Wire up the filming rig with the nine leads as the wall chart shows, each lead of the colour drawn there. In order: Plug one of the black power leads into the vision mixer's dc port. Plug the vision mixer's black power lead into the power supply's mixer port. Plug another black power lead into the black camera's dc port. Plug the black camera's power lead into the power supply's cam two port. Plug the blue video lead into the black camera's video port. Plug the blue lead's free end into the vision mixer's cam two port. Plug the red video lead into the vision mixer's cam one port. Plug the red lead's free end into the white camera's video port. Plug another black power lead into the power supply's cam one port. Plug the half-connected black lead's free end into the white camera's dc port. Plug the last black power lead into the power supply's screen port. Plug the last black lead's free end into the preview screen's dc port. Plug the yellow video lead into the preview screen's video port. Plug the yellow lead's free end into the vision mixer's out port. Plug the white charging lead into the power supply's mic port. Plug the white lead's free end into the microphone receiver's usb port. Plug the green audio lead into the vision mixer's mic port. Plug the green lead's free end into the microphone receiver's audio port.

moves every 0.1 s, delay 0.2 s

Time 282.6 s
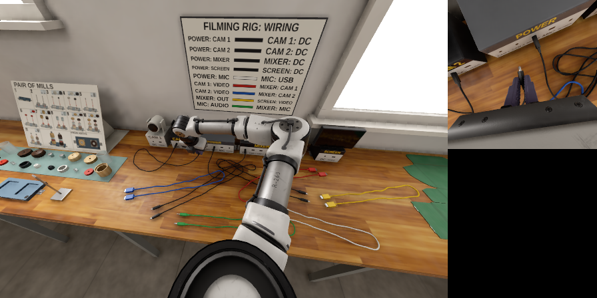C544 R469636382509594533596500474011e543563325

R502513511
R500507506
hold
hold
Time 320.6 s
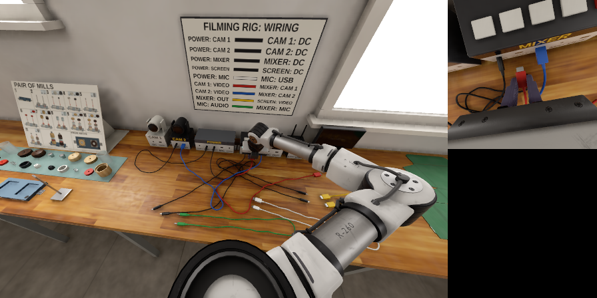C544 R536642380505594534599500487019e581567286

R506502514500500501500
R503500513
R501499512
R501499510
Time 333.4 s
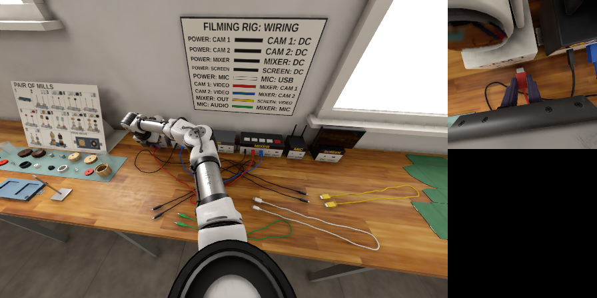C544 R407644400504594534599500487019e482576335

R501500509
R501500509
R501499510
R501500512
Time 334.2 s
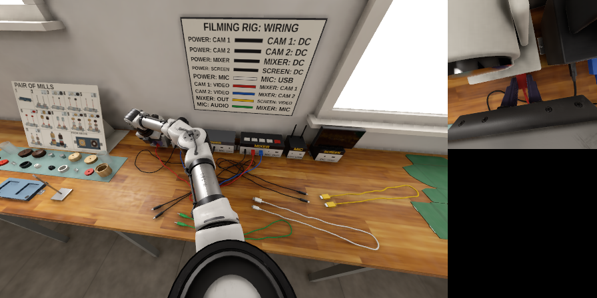C544 R408644406505594532599500487019e477578334

R500500502
R500500499
R499500498
hold
hold
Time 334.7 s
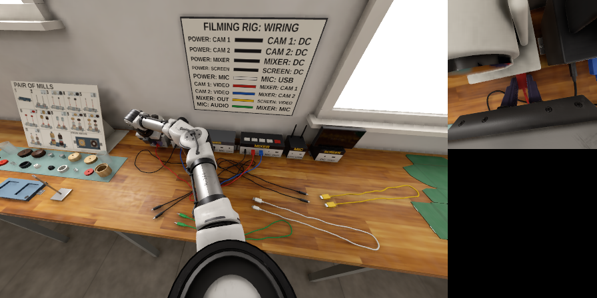C544 R408644406504594534599500487019e479577334

R500499499500500500510
hold
hold
hold
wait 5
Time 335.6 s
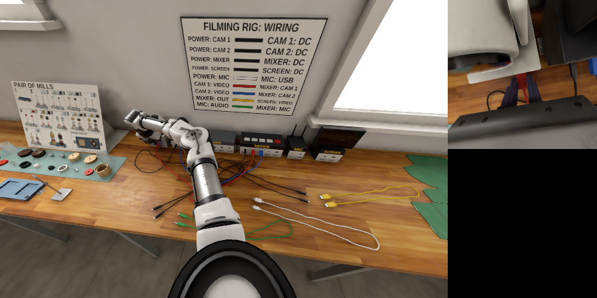C544 R408644406504594534599500487019e479577334

R500500500
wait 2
R500488496
R500477491500499500495e507483502
R502471483500492500500
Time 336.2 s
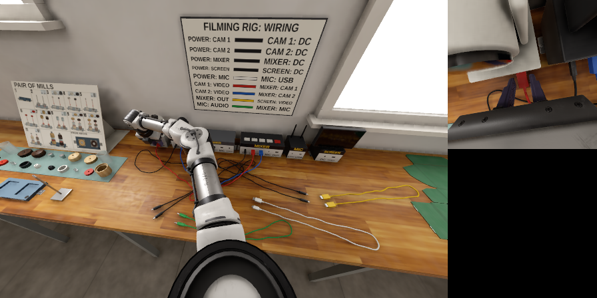C544 R408644405504594534599500487029e479577334

R506476474500484500500
R511486463499474499500
R513495455499467499500e555490503
R515501450499463499500e556492500
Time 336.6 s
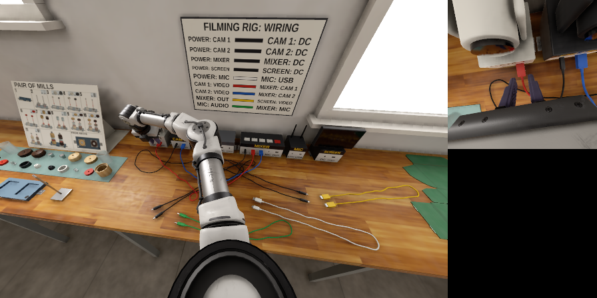C544 R409634399500594535600500497024e487570335

R515502449499462499500e551497498
R514503448499462499500e546500496
R514503448499462500500e543501494
R515502447499462499500
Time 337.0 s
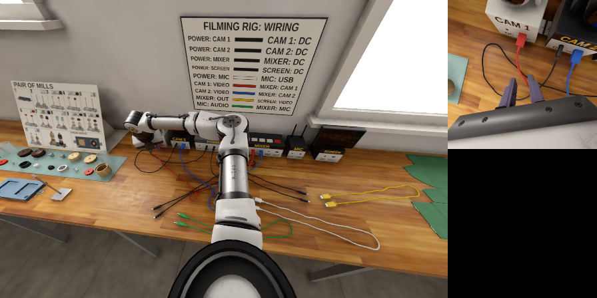C544 R414632380485594532590500544024e508567336

R515501447498462499500
R514502446498462499500e533506492
R515502446498462500500e528507492
R516502445499462500500e527506491
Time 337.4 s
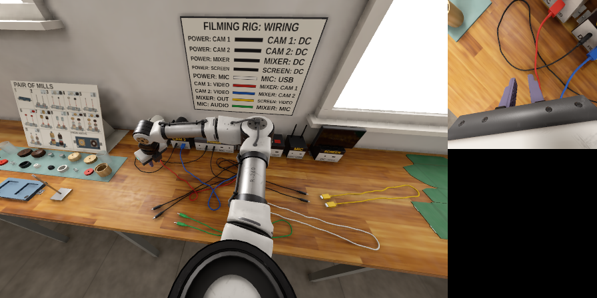C544 R419632360472594520557499582024e524567333

R516501445499462500500e522508492
R516502445499462499500e519508493
R516500446499462499500e513508495
R517501446499463499500e511509495
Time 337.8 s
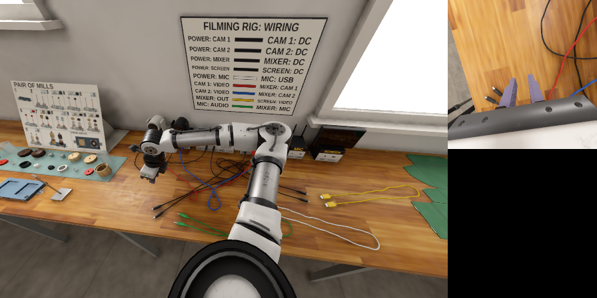C544 R425632338466594504509499600024e535570330

R516501450498466500500e508507497
R512507463498475500500e505510498
R507508479499484500500
R503510490
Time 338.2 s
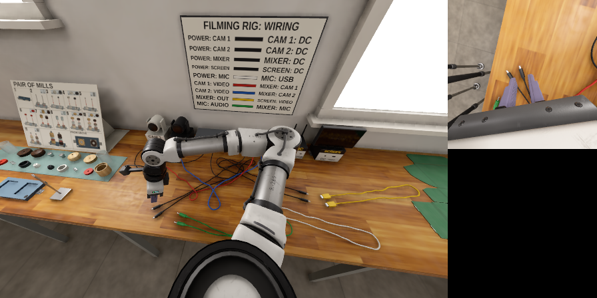C544 R432632317469594487460499592024e540572328

hold
hold
hold
R499510499500495500500
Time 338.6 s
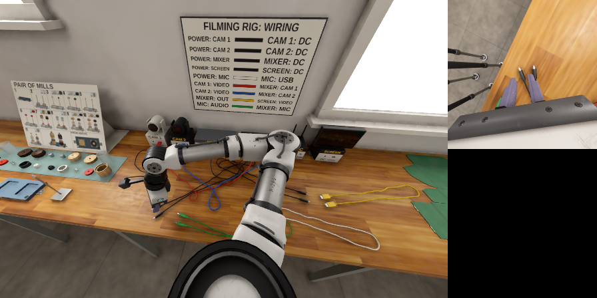C544 R434635311471594482447500585024e541575327

R498520497500491500500
R498527497500490500500
R498527497500491500500
R499523498e493509502
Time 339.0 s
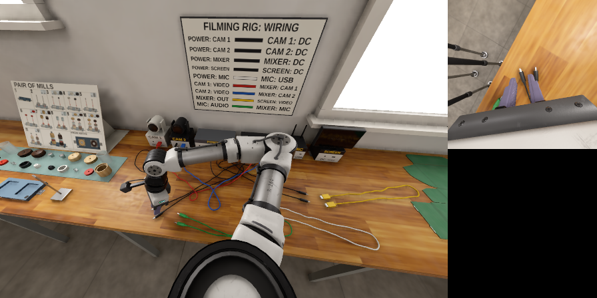C544 R433640310472594480441500581024e539578328

R499519499500497500500
R500515500
R500513500
R500508500
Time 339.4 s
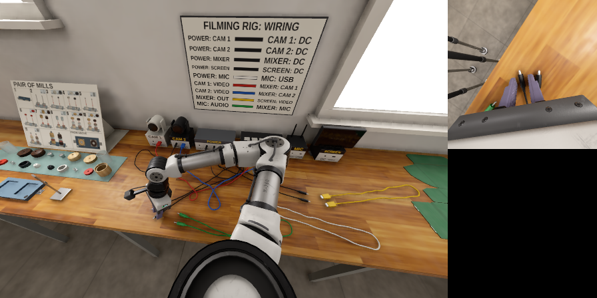C544 R433649310474594478435500576024e537582329

hold
hold
R501505501
R502503502
R503505503
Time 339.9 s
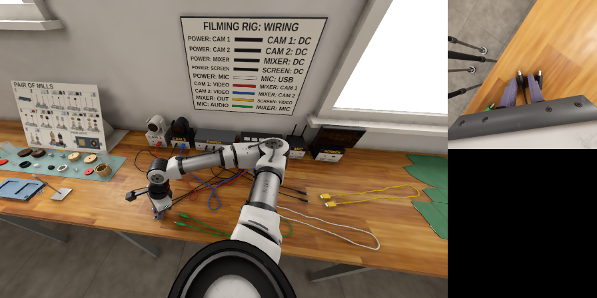C544 R432650310473594478435499576023e537583329

R503506503
R503507503
hold
hold
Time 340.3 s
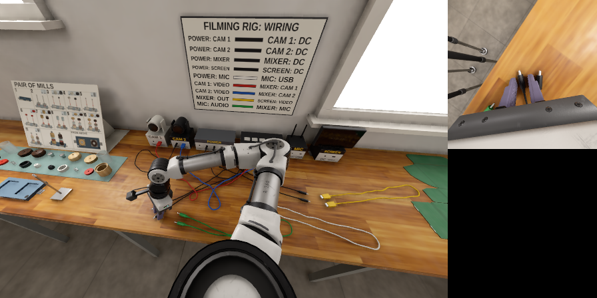C544 R433650310473594477435499576024e538584329

R504505504
R505503504
R505505505
R504507504
R504507504
hold
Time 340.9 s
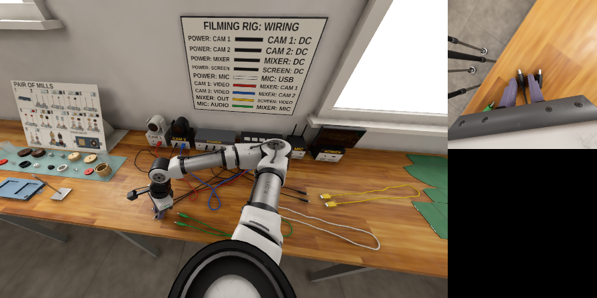C544 R433650310472593477435499576024e539584328

hold
R504505504501501498488
R504504504501501498476
hold
R503504503501500498500
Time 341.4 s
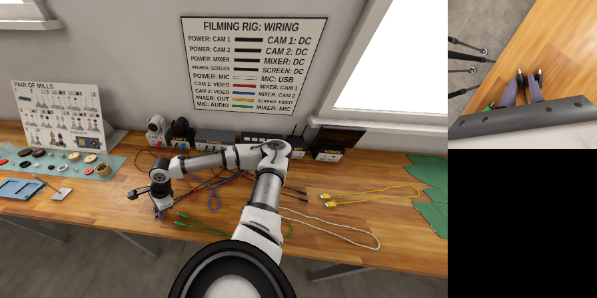C544 R433650311472593477435499576024e539584328

hold
R502502501
R502492501
R501480501e499485501
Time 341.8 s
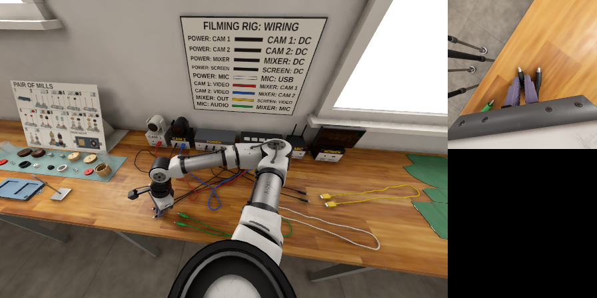C544 R434650311473594478435500576010e539584328

R500469501500501500500
R500466503500504500500
R503469514500511500500
R506476524500519500500
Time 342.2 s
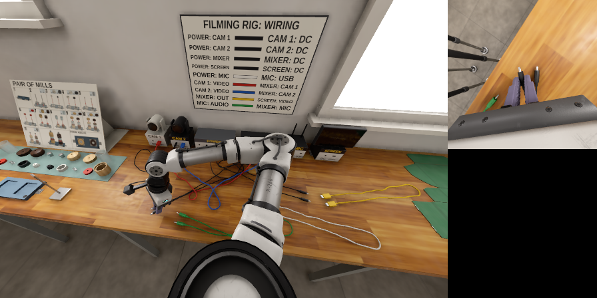C544 R434641311473594478436500577010e539578328

R508486531500525500500e518489491
R509495534500527501500e518491490
R509500535501527501500
R510501536501527500500
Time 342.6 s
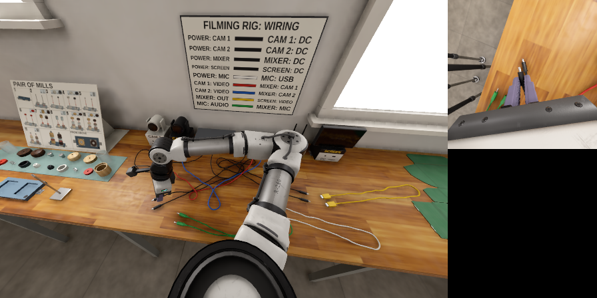C544 R437633321469594486459500591010e544574326

R510499535500528500500
R511500535500528500500e509493494
R510501534501527500500
R510500535501527500500
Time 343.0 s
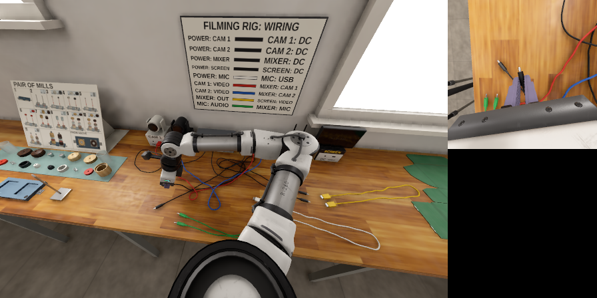C544 R441633335465594498496501600010e549572322

R511500533501528500500
R511499532501528500500e503493498
R511500530501527500500e501492499
R510500529501527501500e499493500
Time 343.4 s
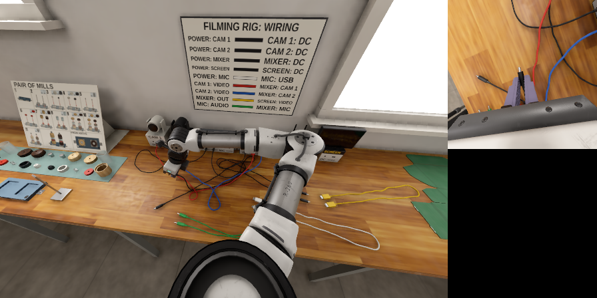C544 R445634349467594512534500594010e551570321

R510500527501527501500
R511499526501528500500
R511499525501528500500
R511499524501527500500e492494504
